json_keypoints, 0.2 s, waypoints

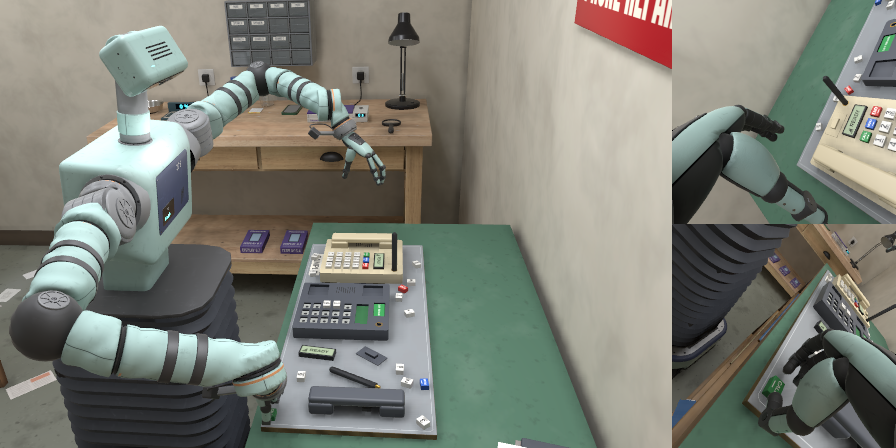R 365 -374 24, 0 0 -100, 1 100 0, 15, tips 14 20 91, 14 59 92, 6 37 63. L 492 252 216, 0 0 -100, -91 42 0, 81, tips 13 10 103, 18 -89 104, 3 -90 105. Base. Camera 578 -1141 756, -10 90 -43, 99 10 -3
{"right": {"points": [365.5, -374.4, 143.9, 365.2, -391.4, 23.9, 365.7, -356.5, 24.0], "thumb": [14.0, 20.2, 90.8], "index": [14.2, 58.5, 92.1], "middle": [5.5, 36.8, 62.6]}, "left": {"points": [491.3, 252.0, 336.1, 446.1, 273.0, 215.9, 537.4, 230.8, 216.3], "thumb": [12.7, 10.3, 103.3], "index": [17.8, -89.0, 104.3], "middle": [3.5, -89.5, 105.2]}, "base": [0.0, 0.0, 0.000]}

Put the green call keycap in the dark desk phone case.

{"right": {"points": [365.4, -373.8, 139.1, 365.1, -390.9, 19.1, 365.6, -356.0, 19.2], "thumb": [14.0, 20.3, 90.8], "index": [14.2, 59.1, 92.0], "middle": [5.4, 36.6, 62.3]}, "left": {"points": [491.2, 252.1, 336.1, 446.0, 273.0, 215.9, 537.3, 230.7, 216.3]}, "base": [0.2, 0.1, 0.000]}
